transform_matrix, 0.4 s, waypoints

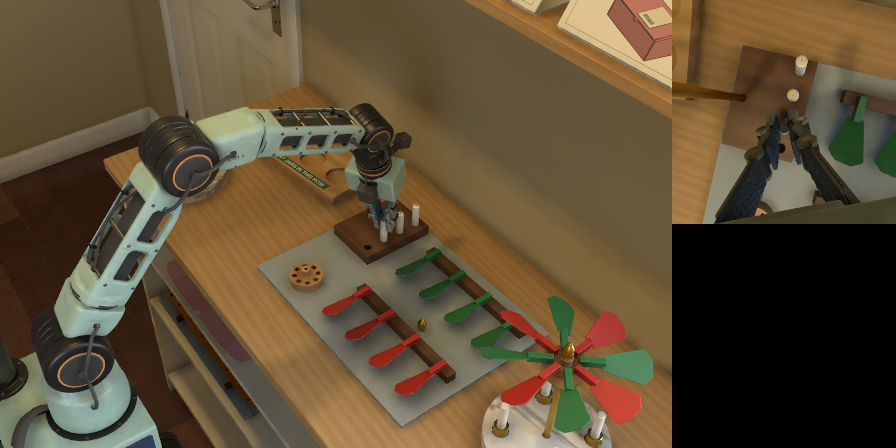R 660 27 940, 26 14 -96, 49 -87 0, 12. Base. Camera -91 -937 2019, 41 62 -67, 83 -56 -2
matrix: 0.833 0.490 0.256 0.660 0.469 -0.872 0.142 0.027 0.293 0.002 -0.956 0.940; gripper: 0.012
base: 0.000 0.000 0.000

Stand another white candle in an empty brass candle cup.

matrix: 0.833 0.490 0.257 0.651 0.469 -0.872 0.141 0.044 0.293 0.003 -0.956 0.986; gripper: 0.000
